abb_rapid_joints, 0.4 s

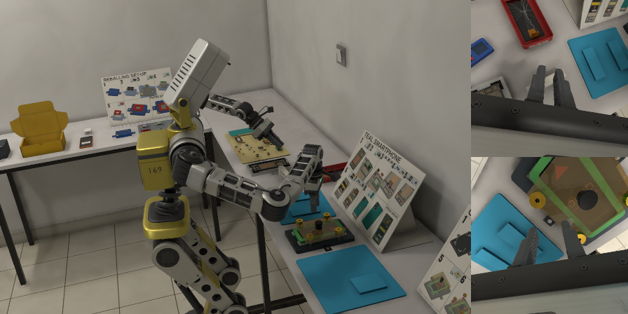R joints 67 30 -68 92 -110 100 82, 474 -127 872, 1 0 -100, -43 -90 -1, 36. L joints 17 91 -26 132 -110 39 22, 425 277 948, 63 -33 -70, -47 -88 0, 14. Torso joints 378. Base. Camera 120 -1704 1835, 5 91 -42, 99 -10 -10
T_ROB_R: MoveAbsJ [67.3,29.9,-67.9,91.9,-109.8,100.0,81.7], vmax, fine, tool0;
T_ROB_R: g_MoveTo 36.1;
T_ROB_L: MoveAbsJ [16.7,91.5,-26.0,131.6,-110.4,38.6,21.6], vmax, fine, tool0;
T_ROB_L: g_MoveTo 14.1;
Set_torso [378.1];
Set_base [0.0,0.0,0.0];

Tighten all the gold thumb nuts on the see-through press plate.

T_ROB_R: MoveAbsJ [68.3,36.8,-72.2,103.0,-106.0,97.9,33.7], vmax, fine, tool0;
T_ROB_L: MoveAbsJ [16.8,91.4,-26.0,131.6,-110.4,38.8,21.6], vmax, fine, tool0;
Set_base [-0.1,-0.2,0.0];
